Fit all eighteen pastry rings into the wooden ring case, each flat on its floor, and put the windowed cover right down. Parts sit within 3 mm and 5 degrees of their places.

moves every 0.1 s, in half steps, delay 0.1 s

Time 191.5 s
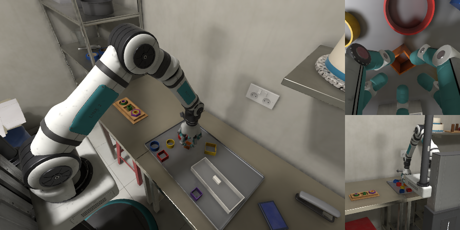C544 R525683391500600500588500452043t500470647i528491646m517524646r483524646l472491646e475541351

hold
R498498499
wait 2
R501510498
R501522498
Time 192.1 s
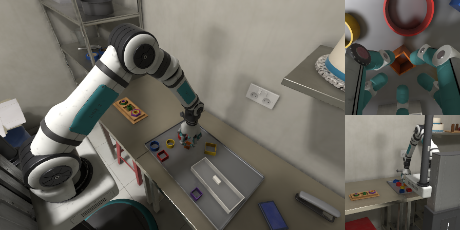C544 R525683392500600500588500452043t500470647i528491646m517524646r483524646l472491646e476542351

R500528497
R500526497
R500514497
R500504497
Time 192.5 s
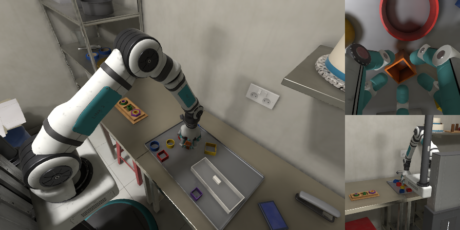C544 R525689392500600500588500452043t500470647i528491646m517524646r483524646l472491646e478545353

hold
hold
Rt500504500i497501500m498497500r502497500l503501500
Rt500505500i496501500m497496500r503496500l504502500
Rt500505500i495501500l505502500
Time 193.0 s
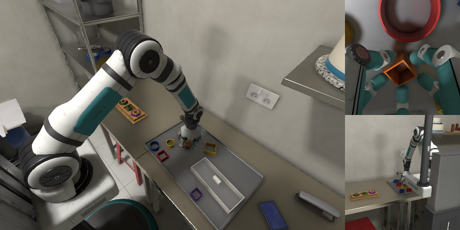C544 R525689392500600500588500452040t500472647i527491647m517523646r484523647l473491647e478545353

Rt500502500i498501500m499498500r501498500l502501500
Rt500504498i495502498m497496498r503496498l505501498
Rt500505497i495502497m496495497r504494497l506502497
R498488499t500504498i496501498m497496498r502496498l504501498
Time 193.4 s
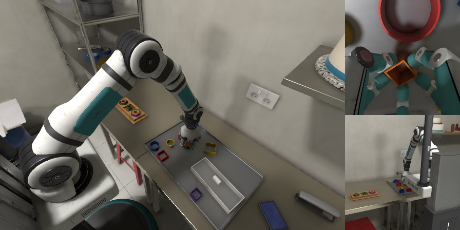C544 R525689392500600500588500452034t500475646i522493646m514520646r486521646l477493646e478545353

R498472499i498500499m498497499
R494448501m499497499
R488424506500502500500
R473416520500506500500
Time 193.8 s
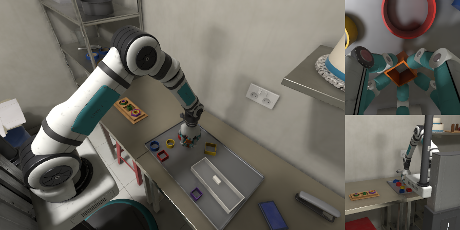C544 R525682392500600500588500452033t500475646i522493645m514520646r486520646l477493646e473539350

R452424534499506502500
R434446548499506502500i497501498m498496498r502495498l504501498
R424470558500508500500t500505498i496501498m498495498l505501498
R417490560502508501500t500504498i497501499l504501498
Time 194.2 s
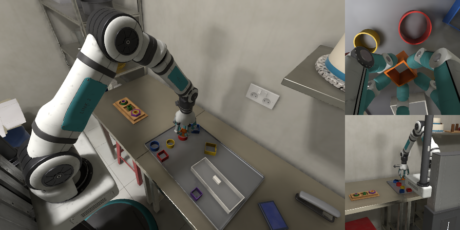C544 R513668401500600500585500448033t500475646i522493645m514520646r486520646l477493646e462531351

R416496562502508501500t500503499i498501500m499497499r501497499l503501499
R415498563502508501500t500504499r501496499
R415498563500506500500r500497499
R416498562500506500500r501496498
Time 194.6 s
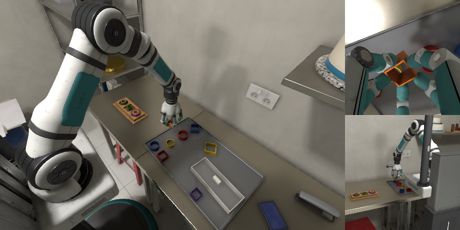C544 R495667415500600500582500443033t500475647i522493646m514520646r486520646l477493646e454531357

R416498562502508501500
R416498562502508501500t500504498i497501498
R416498562502506501500
R416498562502506501500
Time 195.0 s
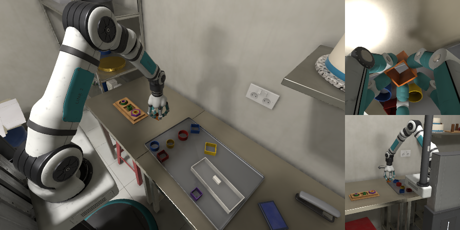C544 R477667429501600500579499439033t500475647i522493646m514520646r486520646l477493646e446533364

R416498562500508503500
R416498562502508501500
R416498562500508500500
R416496562500506500500i498500499m500497499r500496499
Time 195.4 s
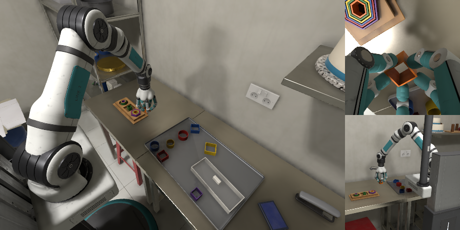C544 R459667443500600500576500434033t500475646i522493645m514520646r486520646l477493646e438537371

R416498562502506501500
R417502560502508501500
R417508560502508501500
R425524556502506501500
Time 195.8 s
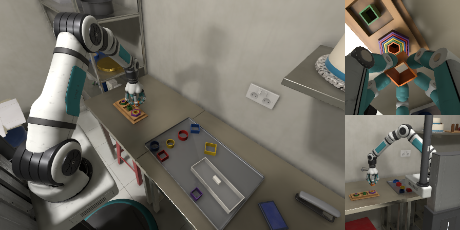C544 R440668457500600499572499430033t500475646i522493645m514520646r486520646l477493646e429544378

R438544546502506501500
R457554530
R478548513t500505498i497501499m499495498r501495498l504501498
R493530502i496501499r502495498l505501498
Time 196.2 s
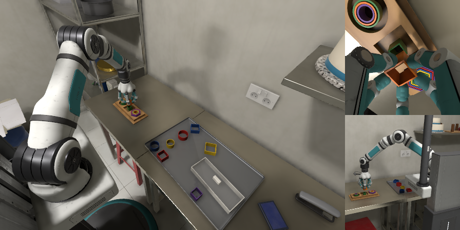C544 R429678467500600499569500428033t500475646i522493645m514520646r486520646l477493646e425554385

R500512497r501495498l504501498
Rt500504498i498500499m500497499r500497499l503501499
hold
hold
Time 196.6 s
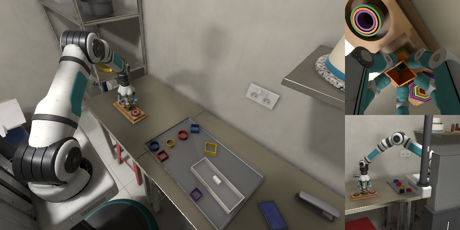C544 R428681467500600500569500428033t500475646i522493646m514520646r486520646l477493646e425555386

hold
hold
R501496496
hold
hold
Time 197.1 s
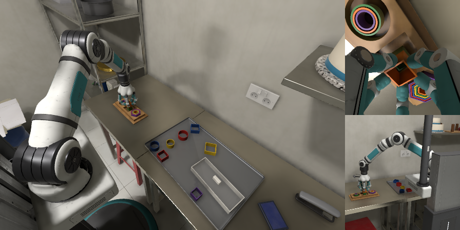C544 R428680467500600500569500428033t500475646i522493645m514520646r486520646l477493646e425555385

hold
R500498497500502500500
R498500496
R499502494500502500500
R501502496
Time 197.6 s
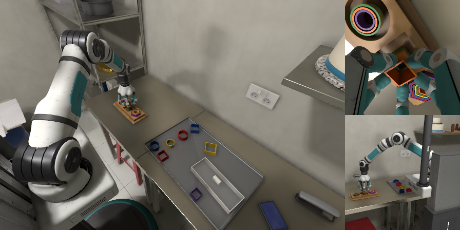C544 R428681466500600500569500427033t500475646i522493645m514520646r486520646l477493646e425555386

R500502497
R498506499
R498508499
R498508499
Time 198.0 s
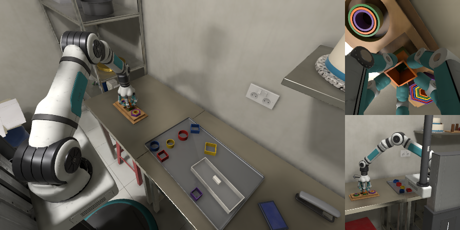C544 R428683467500600500568500427033t500475646i522493645m514520646r486520646l477493646e425556386

R498508499500498500500
R500508497
R500508497
R500506497
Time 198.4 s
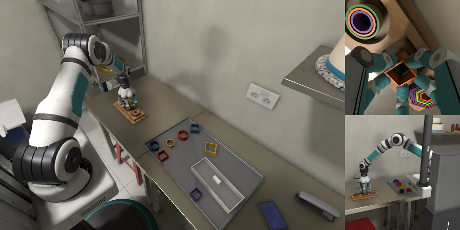C544 R428685467500600500569500428033t500475646i522493645m514520646r486520646l477493646e425558387

R500506497
R501508498
R501508498
R500508497
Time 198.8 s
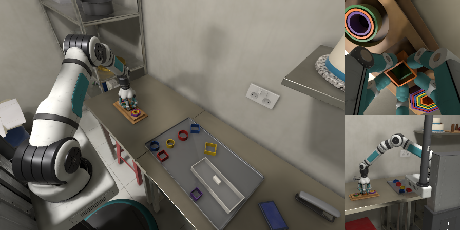C544 R428687467500600500569500428033t500475646i522493645m514520646r486520646l477493646e425559388

R500508497
R500504497
R500500497
hold
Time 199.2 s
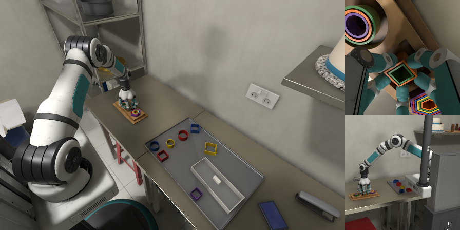C544 R428688467500600500569500428033t500475646i522493645m514520646r486520646l477493646e425560388

Rt500505498r499497499l504500498
R500498497
hold
Rt500502499i499500500m500499500r500498500l502500500
Rt500499500i500500501m500499500r501500500l500500501
Ri501500500m501500500r500501500l499500500
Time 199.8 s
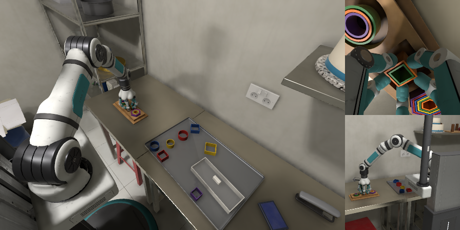C544 R428689467500600500569500428033t500475646i522492646m514520646r485520646l477492646e425560388

Rm501501500r499501500
Rt500499500i501500500l499500500
Ri502499500m501501500r498501500l498499500
Rt500495500i505498500m503504500r497504500l495498500
Rt500493500i507498500m504506500r496505500l493498500
